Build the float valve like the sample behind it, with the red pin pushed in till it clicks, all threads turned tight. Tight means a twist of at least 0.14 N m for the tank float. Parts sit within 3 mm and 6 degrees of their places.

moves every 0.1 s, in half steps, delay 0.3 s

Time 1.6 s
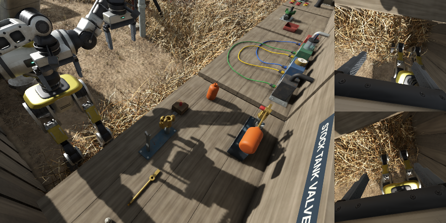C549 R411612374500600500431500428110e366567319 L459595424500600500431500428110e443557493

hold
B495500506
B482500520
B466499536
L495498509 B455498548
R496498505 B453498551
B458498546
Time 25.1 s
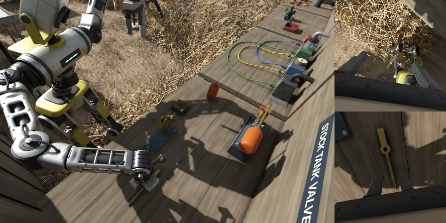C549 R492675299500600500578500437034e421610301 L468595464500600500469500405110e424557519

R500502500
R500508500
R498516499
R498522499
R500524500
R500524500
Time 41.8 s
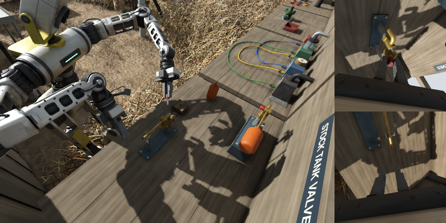C549 R473636332542584465564446446024e406588294 L512638388509554416575441471016e475592496

L482504480475474510500
L484506481474474511500
L485506483476474512500e507494481
L484506485477474510500e510504480
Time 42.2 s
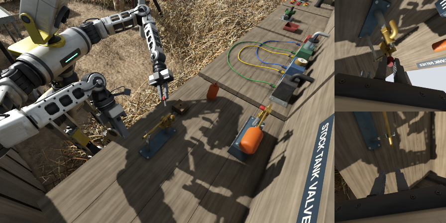C549 R473636332542584465564446446024e406588294 L508638383523539411583445497016e474589496

L484508485477474510500
L482508485476474512500e515534478
L484508485476474512500e515548482
L484508487474474511500e515548472
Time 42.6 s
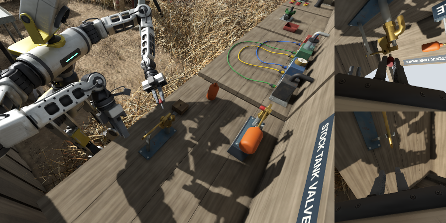C549 R473636332542584465564446446024e406588294 L504639380538525411586454524016e476589491

L484506487474474511500e515544467
L484506485476474512500
L484508487476474512500
L484508487477474510500
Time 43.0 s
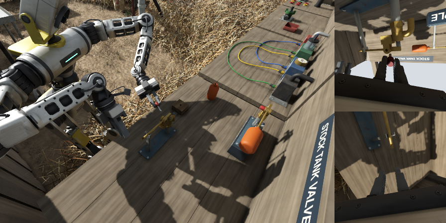C549 R473636332542584465564446446024e406588294 L500641377554513417582469548016e480599485

L484508487477474510500
L485508488477474510500
L492508488479478509500
L502506484484484507500
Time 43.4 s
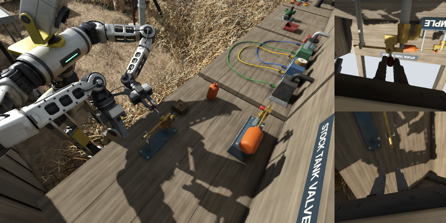C549 R473636332542584465564446446024e406588294 L497643374569504427572487568016e482611475

L514504480492490503500
L517502483497496503500
L513500488
R500500500 L507500494
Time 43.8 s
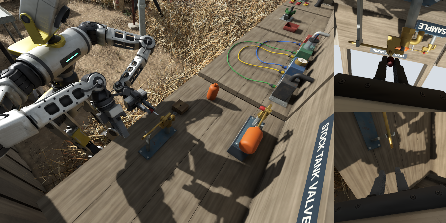C549 R473636332542584465564446446024e406588294 L498645370578500437563499578016e482619467

L503498497
hold
hold
hold
